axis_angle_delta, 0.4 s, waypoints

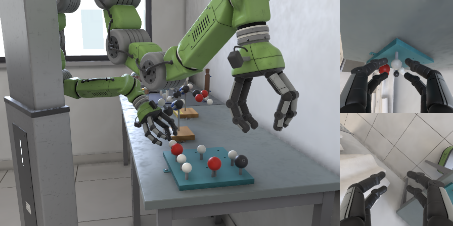R 64 -728 266, -1 -24 -97, -20 95 -24, 46, tips 18 -31 147, 18 31 146, -18 30 146, -18 -30 146. L 257 -209 58, 12 -75 -64, 99 16 0, 36, tips 19 26 147, 18 -27 147, -18 -27 147, -18 27 147. Base. Camera -464 -1068 444, 63 73 -26, 76 -65 0

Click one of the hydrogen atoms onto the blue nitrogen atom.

right position: 0.0 0.0 0.0; thumb: 0.0 0.0 0.0; index: 0.0 0.1 0.0; middle: 0.0 0.1 0.0; ring: 0.0 -0.1 0.0
left position: 0.4 -2.0 -1.5; gripper: 1.7; thumb: 0.0 -1.1 0.0; index: 0.0 1.0 0.0; middle: 0.0 0.9 0.1; ring: 0.0 -0.8 0.0
base: 0.0 0.0 0.0
